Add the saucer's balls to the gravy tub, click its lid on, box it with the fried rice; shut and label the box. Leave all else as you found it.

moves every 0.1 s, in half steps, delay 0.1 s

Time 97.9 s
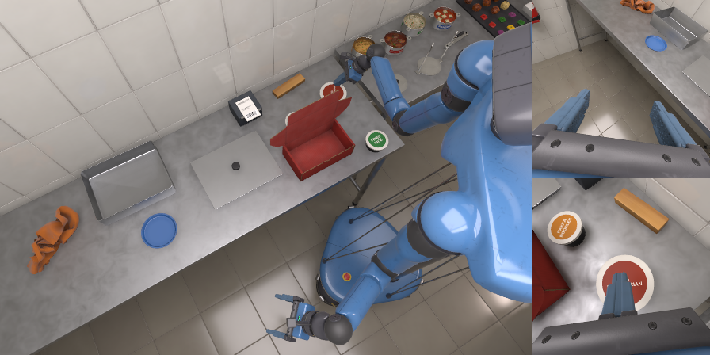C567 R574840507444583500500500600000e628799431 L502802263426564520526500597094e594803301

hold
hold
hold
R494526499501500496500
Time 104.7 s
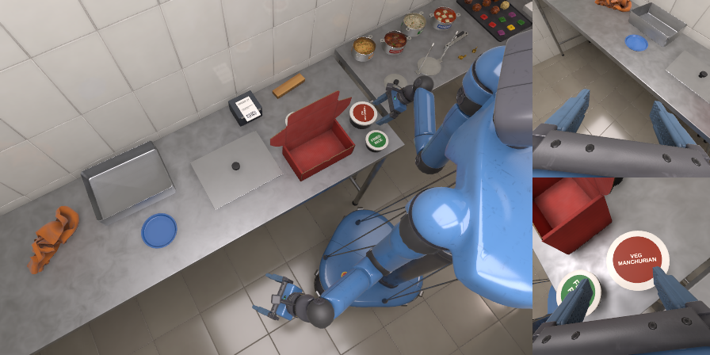C567 R624846470442581501504502600094e649803391 L490802286432564534545500589094e588803305

B489511427
B489511426
B490510428
B491510434
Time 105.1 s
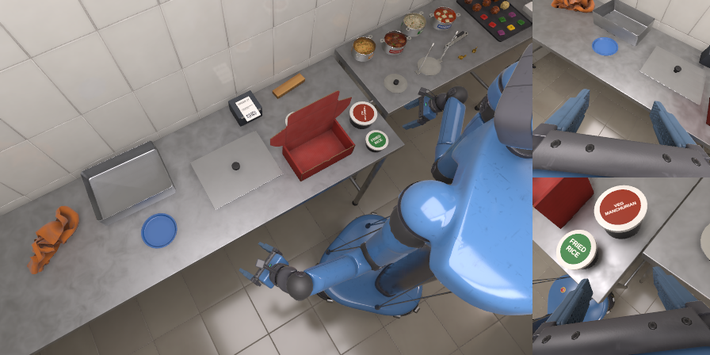C567 R655846463443581514526502596094e661803380 L483802313441564549564500577094e583803310

B491509442
B492507451
B494505462
B497503475
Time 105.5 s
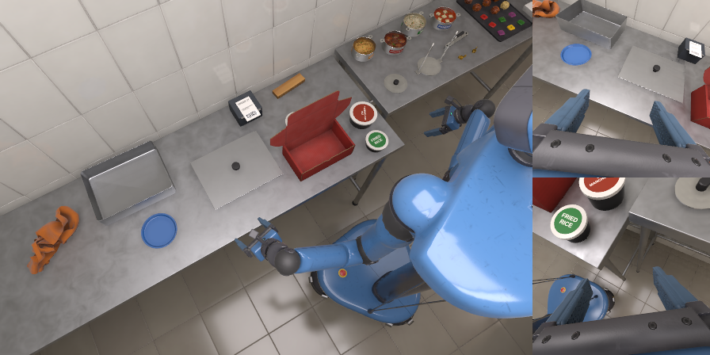C567 R674846454446581522541502591094e668803371 L482802333449564557575500567094e580803314

B499501489
hold
hold
hold
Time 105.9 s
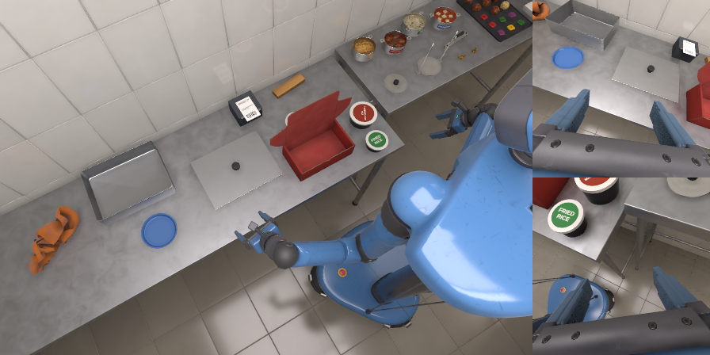C567 R676846454447581523543502590094e668803370 L482802336450564558576500565094e579803314

hold
hold
R456506496502482511500
R412512491504462519500
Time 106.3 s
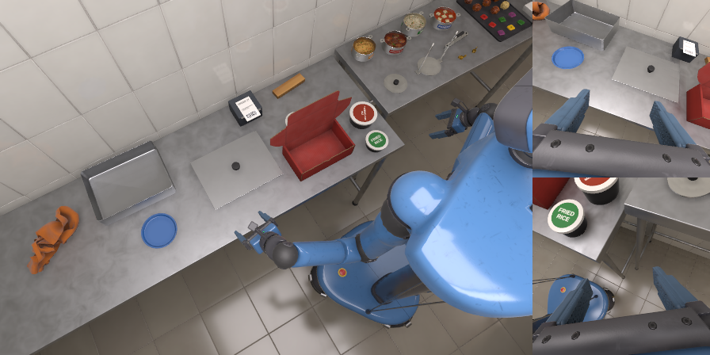C567 R673846453443579521538503593094e669803370 L482802335450564558576500565094e579803314

R398514489504456523500
R398514489504456523500
R398512489505456525500
R403512487505456525500
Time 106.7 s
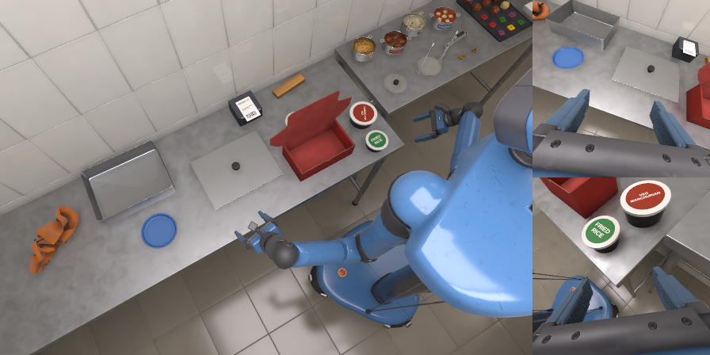C567 R650849451426568501505503600094e671803374 L482802335450564558576500565094e579803314

R419510489504462521500
R436506492503472515500
R464504495502484509500
hold
